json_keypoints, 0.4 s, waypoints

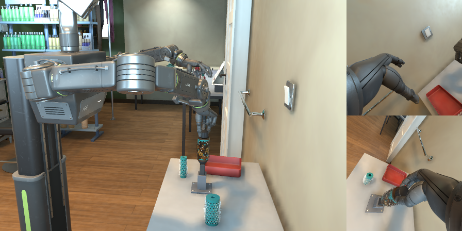R 516 82 230, 0 -2 -100, 35 94 -2, 24, tips 15 21 104, 20 57 105, 4 59 105, -9 34 48, -18 34 43. L 473 346 390, 39 -27 -88, -89 15 -43, 81, tips 13 11 103, 20 -89 104, 5 -89 105, -8 -34 56, -18 -33 50. Base. Camera 600 -982 573, -18 95 -25, 98 18 1
{"right": {"points": [515.9, 84.6, 350.3, 508.0, 61.6, 230.8, 523.4, 102.7, 229.9], "thumb": [14.9, 21.3, 104.5], "index": [20.1, 56.6, 105.1], "middle": [4.0, 59.2, 105.0], "ring": [-8.5, 33.9, 47.9], "little": [-17.9, 33.9, 43.3]}, "left": {"points": [426.8, 378.5, 495.6, 428.4, 354.2, 367.8, 517.7, 338.6, 411.5], "thumb": [12.7, 10.6, 103.2], "index": [19.8, -88.9, 104.3], "middle": [5.3, -89.5, 105.3], "ring": [-8.4, -33.8, 55.7], "little": [-17.7, -33.0, 50.0]}, "base": [0.0, 0.0, 0.000]}

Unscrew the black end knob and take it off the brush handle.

{"right": {"points": [517.7, 82.9, 350.3, 522.8, 69.7, 230.3, 511.3, 96.6, 230.4], "thumb": [14.2, 25.3, 103.5], "index": [19.6, 55.0, 104.6], "middle": [4.5, 56.7, 105.0], "ring": [-8.3, 33.7, 48.2], "little": [-17.6, 34.0, 43.0]}, "left": {"points": [427.1, 377.8, 495.8, 428.7, 353.6, 368.0, 518.0, 338.0, 411.7], "thumb": [12.7, 10.3, 103.3], "middle": [4.8, -89.5, 105.3], "ring": [-8.5, -34.0, 55.7], "little": [-17.4, -33.1, 50.0]}, "base": [-0.4, 0.0, 0.000]}
